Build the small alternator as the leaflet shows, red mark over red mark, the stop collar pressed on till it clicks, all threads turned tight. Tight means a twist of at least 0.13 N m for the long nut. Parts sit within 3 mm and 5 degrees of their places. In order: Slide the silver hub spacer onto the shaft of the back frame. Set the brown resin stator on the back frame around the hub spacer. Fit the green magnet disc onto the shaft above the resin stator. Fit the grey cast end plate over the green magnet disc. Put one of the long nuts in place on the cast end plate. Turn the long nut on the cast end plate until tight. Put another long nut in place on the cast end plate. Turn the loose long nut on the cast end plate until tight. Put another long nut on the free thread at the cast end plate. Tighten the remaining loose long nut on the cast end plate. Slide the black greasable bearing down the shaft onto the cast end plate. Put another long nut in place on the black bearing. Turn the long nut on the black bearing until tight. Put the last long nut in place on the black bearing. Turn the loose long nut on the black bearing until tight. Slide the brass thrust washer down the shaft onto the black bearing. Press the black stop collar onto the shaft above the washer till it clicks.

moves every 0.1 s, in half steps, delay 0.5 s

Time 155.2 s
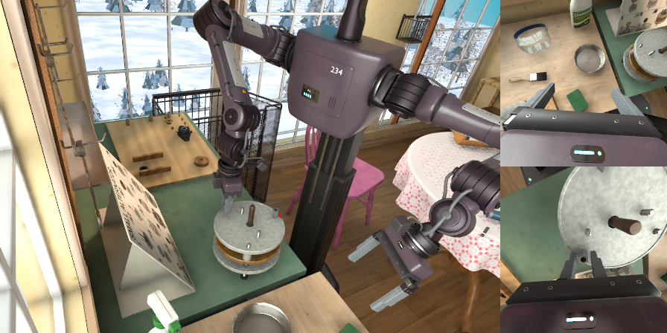C535 R503673441500600500525500403019e484556499 L575647364444583492487500599110e671586417

R499500502498596499500
R499500502500612500500
R499500502499614502500
R499500502499616502500
R499500502499614502500
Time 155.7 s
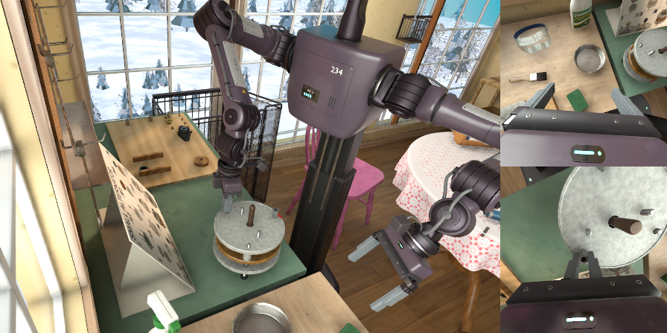C535 R503673441500600500520500402016e484557499 L575647364444583492487500599110e671586417

R499500502499614502500
R499500502499614502500
R496500502499614502500e493526502
R496500502499614502500
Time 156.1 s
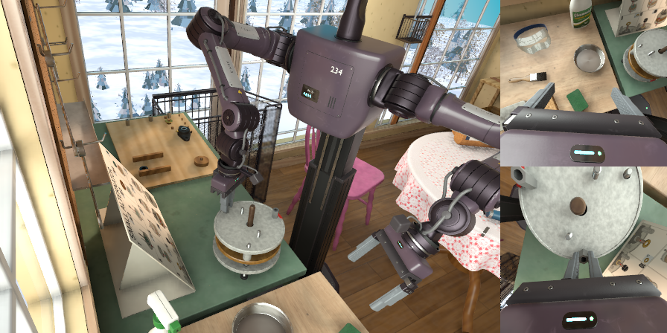C535 R503673442500600500439500420016e479563501 L575647364444583492487500599110e671586417

R496500502499614502500
R496500502499614502500e500516497
R496500502500614500500e504502495
R496500502500614500500e505494494
